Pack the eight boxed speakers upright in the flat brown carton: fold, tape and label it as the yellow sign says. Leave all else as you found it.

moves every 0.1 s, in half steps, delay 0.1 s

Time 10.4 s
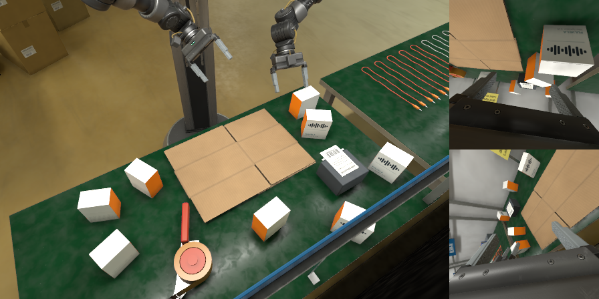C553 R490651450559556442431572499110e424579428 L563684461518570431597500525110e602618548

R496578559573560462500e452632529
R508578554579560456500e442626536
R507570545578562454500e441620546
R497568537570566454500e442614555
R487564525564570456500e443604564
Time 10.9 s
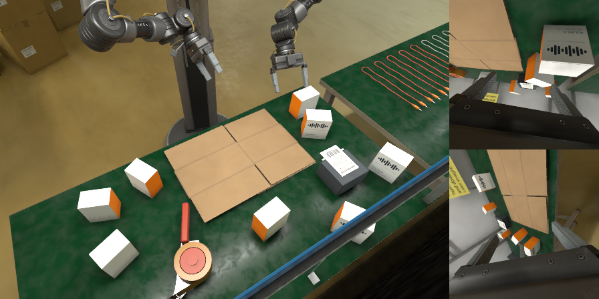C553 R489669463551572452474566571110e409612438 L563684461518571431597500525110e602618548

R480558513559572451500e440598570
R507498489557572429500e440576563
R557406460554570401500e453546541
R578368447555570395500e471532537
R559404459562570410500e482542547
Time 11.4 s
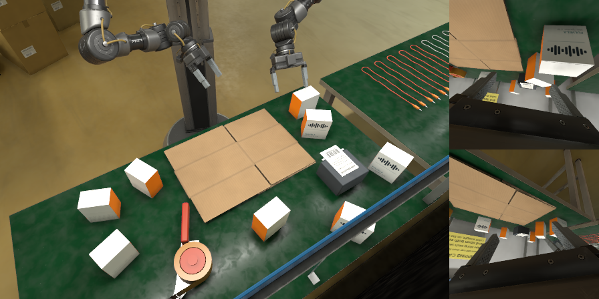C553 R493666461565561455550510586110e396629452 L563683461518570431597500525110e602618548

R533452473570568426500e486552561
R516474473572568434500e487554567
R504482469571566440500e486548568
R494490464569566441500e487544569
R485496460564564444500e486540568
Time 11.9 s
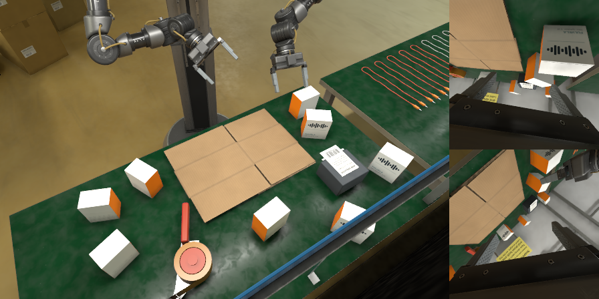C553 R499656453568550447570434528110e393641468 L563683461518570431597500525110e602618548

R476504458561564443500e484538569
R469508458558562445500e483534567
R460514459556562446500e484530569
R453518458553562448500e484526566
R448524462549560451500e486522565
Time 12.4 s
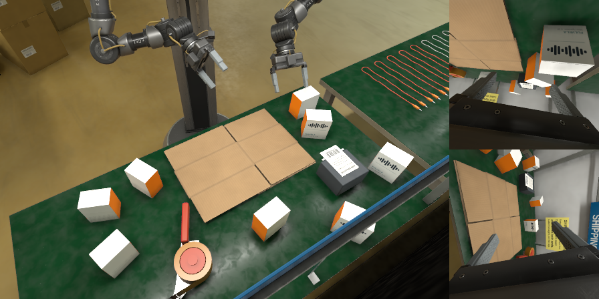C553 R491658443560549437526414457110e389649484 L563684461518570431597500525110e602618548

R445528464546560453500e485518563
R440532467543556455500e484516562
R437532471539554457500e485514559
R435534474537554461500e486512558
R435534479533552463500e489506554
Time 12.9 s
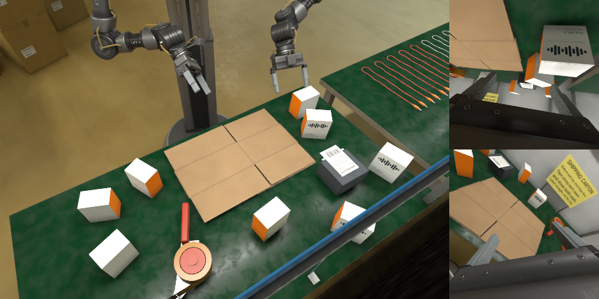C553 R477665435547554430465438430110e385653499 L563684461518570431597500525110e602618548

R435536482528550466500e488506552
R435534486525546468500e487506548
R437532490522544470500e489504547
R438530491520542471500e489502542
R440530495517538475500e489500540
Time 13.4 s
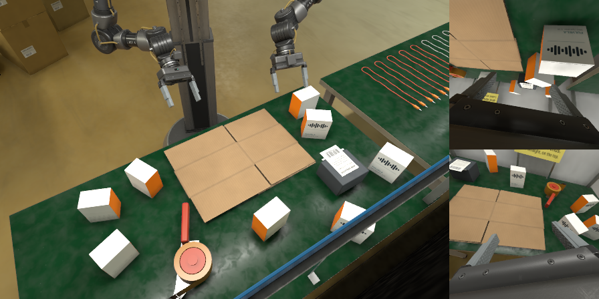C553 R461674431534559426424470442110e381654511 L563684461518570431597500525110e602618548

R444528497515534479500e492500536
R451526500513530483500e492500533
R455522500511528484500e494498528
R459520502509526485500e494498525
R465516500506522487500e495498522
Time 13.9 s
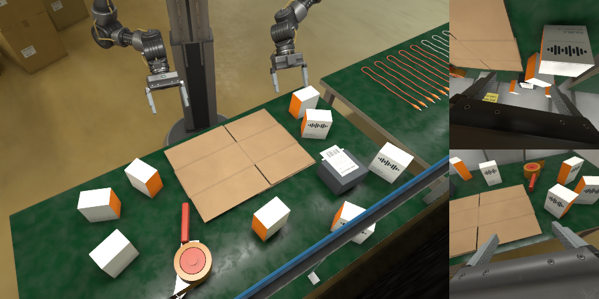C553 R448680430524563426408491463110e379653519 L563683461518570431597500525110e602618548

R471516502505518490500e495500519
R477510500505514492500e497500514
R482508502504510495500e498500508
R488504500502506496500e499500506
hold
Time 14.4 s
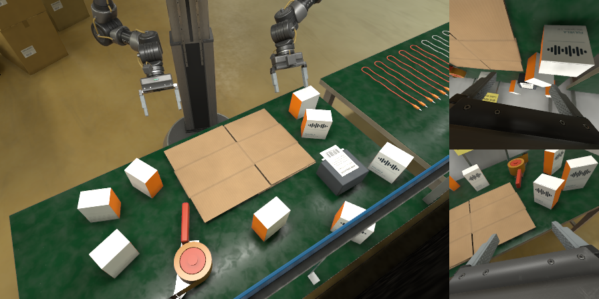C553 R442683431519564426403500475110e378653522 L563684461518570431597500525110e602618548

hold
hold
B499500498
B495500491
B489500479
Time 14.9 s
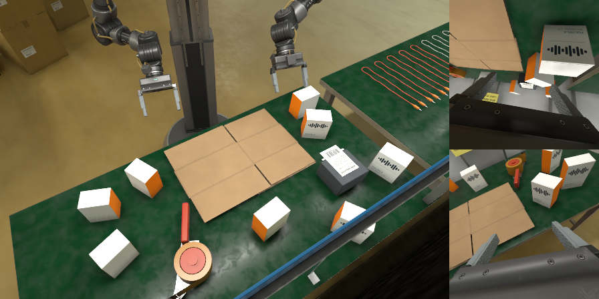C553 R440683431518564426403500476110e378653523 L563684460517571431597500524110e602618548

B482501465
R496498505 L497498502 B475501452
B470502443
B466502435
B462503427
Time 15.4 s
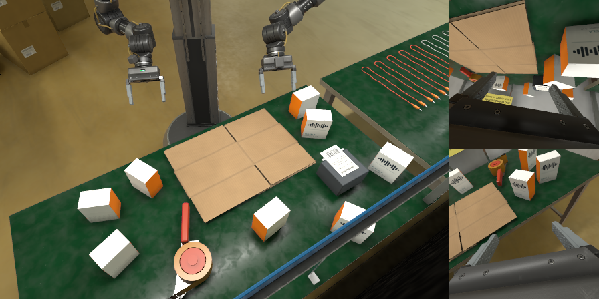C553 R420683450505564423400500494110e374653551 L545684457505570429600500507110e599618536

L500500500 B459503423
R499498503 B458503421
B457503420
L500498500500502500500 B459503422
L500500500 B461503426
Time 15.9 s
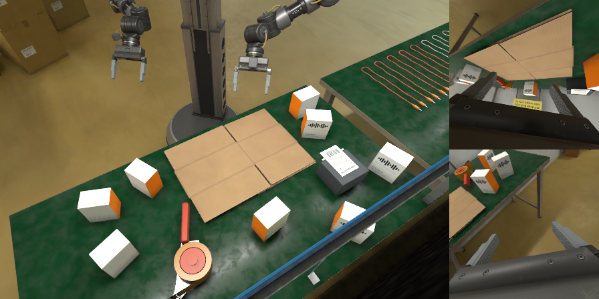C553 R394683487483564425402500522110e380653597 L517683458484570431597500478110e591618518

B464502433
B468502440
B473502449
R502502499 L502500499 B479501460
R500502496 B485501474
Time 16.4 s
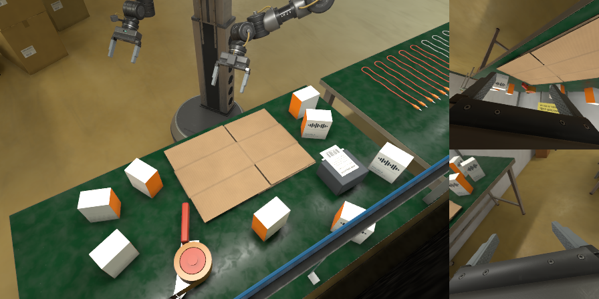C553 R384683518468564430409500542110e392653628 L497683464470570436591500458110e583618508

B493500487
R501500494 L503502498 B501500495
L501502497 B511500499
B523500499
L495502496502498499500 B534500498
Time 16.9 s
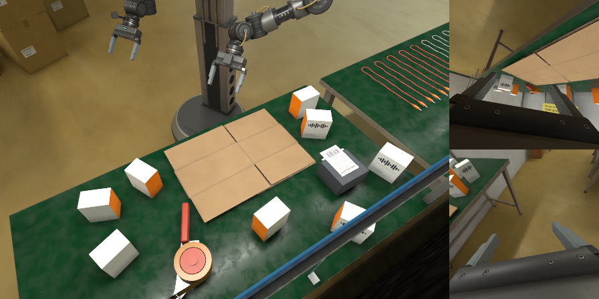C553 R382683517467564431410500543110e391653627 L495683462469570436590500456110e580618503

B545500498
B553500498
L498502497500500500500 B560500499
B565500499
B569500500
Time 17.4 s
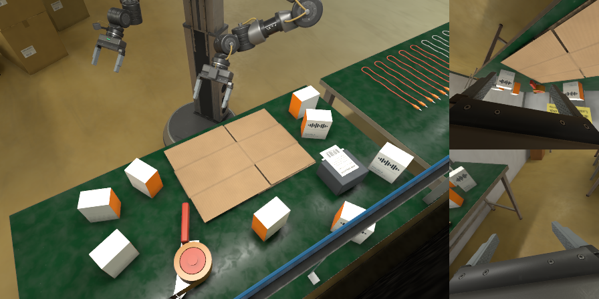C553 R366683493467564431410500544110e377653603 L479684438469571436590500456110e565618480

B570500500
B569500500
B567500500
B563500500
B556500500
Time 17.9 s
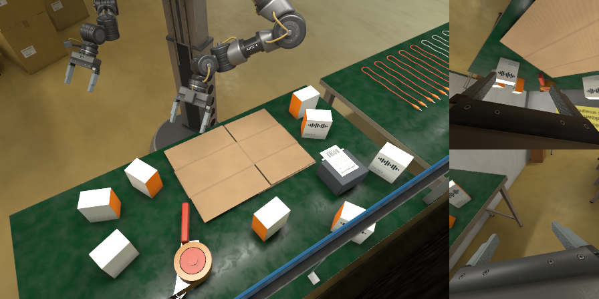C553 R348683463467564431410500544110e358653574 L460684408469571436590500457110e546618450

B547500500
B537500500
B527500500
B515500500
B505500502
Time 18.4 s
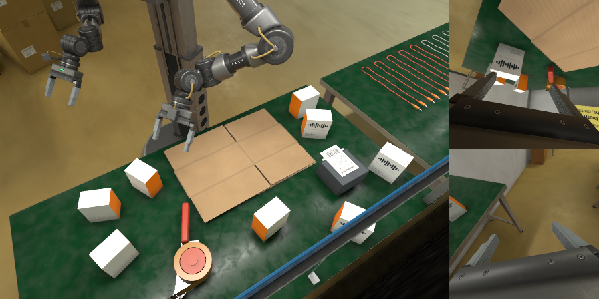C553 R338683448467564431410500544110e349653559 L451684392469571436590500456110e537618435

B500500509
B499500519
L503500501 B500500531
R500502496 B500500540
B500500549
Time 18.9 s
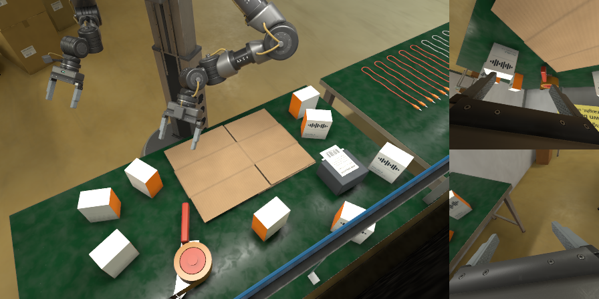C553 R344683442472564429407500537110e347653553 L461684395474571434593500464110e544618443

L503500501 B500500556
L502498503 B500500564
L502498503 B500500571
B500500575
R502500499 B500500580
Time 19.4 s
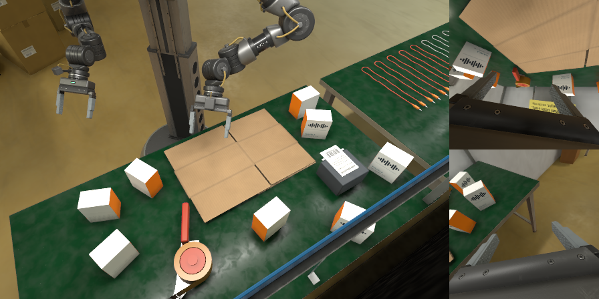C553 R365683425489564424401500514110e342653533 L490684407490571430599500486110e559618473

B500500583
B500500585
B500500584
B500500584
B500500582
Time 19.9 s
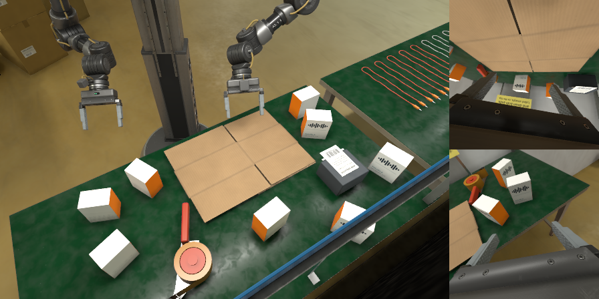C553 R398683411512564424401500484110e343653508 L522684431512571430599500516110e568618514

B500500578
B499500573
B499500567
B500500560
B500500552
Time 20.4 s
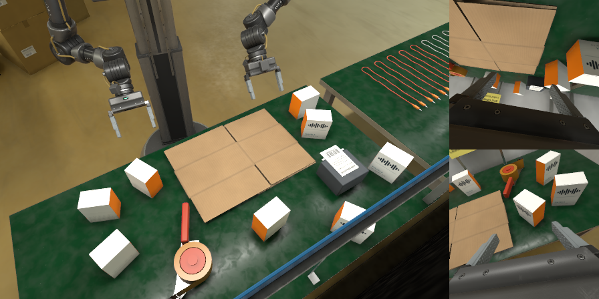C553 R427683408531564430409500460110e350653487 L542684458529571435591500541110e565618551

B500500543
R497500499 B500500533
L499500498 B500500524
R497500499 B500500514
R497500499 L498498497
